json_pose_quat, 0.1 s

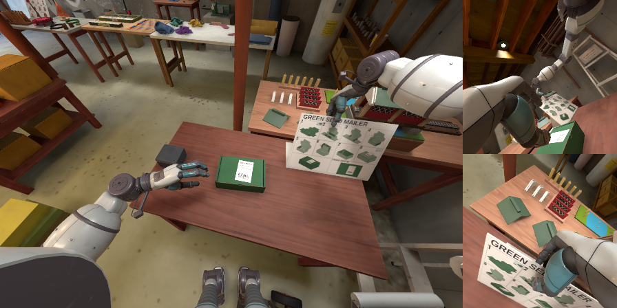R 679 -479 245, -45 9 -89, 87 -17 -46, 28, tips 22 32 153, 30 80 155, 6 83 154. L 396 123 204, 25 -77 -58, -18 56 -81, 60, tips 21 -18 153, 30 -98 155, 6 -98 154. Base. Head 0 54. Camera 120 0 745, 59 0 -81, 0 -100 0
{"right": {"position": [0.679, -0.479, 0.245], "rotation": [0.182, -0.751, -0.616, 0.151], "gripper": 0.028, "thumb": [0.022, 0.032, 0.153], "index": [0.030, 0.080, 0.155], "middle": [0.006, 0.083, 0.154]}, "left": {"position": [0.396, 0.123, 0.204], "rotation": [0.071, -0.136, 0.880, -0.450], "gripper": 0.060, "thumb": [0.021, -0.018, 0.153], "index": [0.030, -0.098, 0.155], "middle": [0.006, -0.098, 0.154]}, "base": [0.000, 0.000, 0.000], "head": [0.000, 0.942]}

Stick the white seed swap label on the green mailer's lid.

{"right": {"position": [0.680, -0.479, 0.245], "gripper": 0.021, "thumb": [0.022, 0.036, 0.153], "index": [0.030, 0.075, 0.155], "middle": [0.006, 0.079, 0.154]}, "left": {"position": [0.396, 0.123, 0.203]}}
